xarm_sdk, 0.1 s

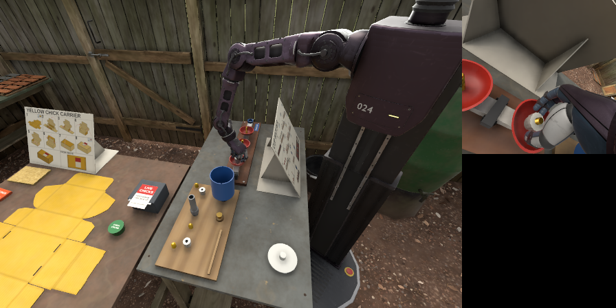R 134 -449 98, 5 -13 -99, -32 94 -14, 34, tips 12 16 104, 20 63 106, 5 63 106, -8 34 56, -18 32 50. Base. Camera 685 56 758, -54 -54 -65, -69 72 -3
arm.set_servo_cartesian([134.1, -448.7, 97.5, -172.0, 0.3, -161.2])
arm.set_gripper_position(363)
arm.move_thumb(12.1, 15.7, 104.5)
arm.move_index(20.1, 62.9, 105.6)
arm.move_middle(5.2, 62.5, 105.6)
arm.move_ring(-8.0, 34.1, 55.5)
arm.move_little(-17.6, 32.4, 49.6)
base.move(0.0, 0.0, 0.0)

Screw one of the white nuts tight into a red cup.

arm.set_servo_cartesian([134.7, -448.2, 98.0, -172.3, -0.1, -133.2])
arm.set_gripper_position(364)
arm.move_thumb(12.2, 15.4, 104.5)
arm.move_index(20.2, 63.3, 105.6)
arm.move_little(-17.5, 32.4, 49.8)
